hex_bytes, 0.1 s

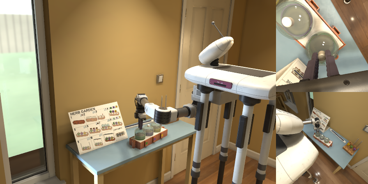R 37 759 1707, 0 100 0, 30 0 -95, 16. Base. Camera 900, 1 28 96, 100 -3 0

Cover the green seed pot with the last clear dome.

7FD7FF810800800800FFF800800800
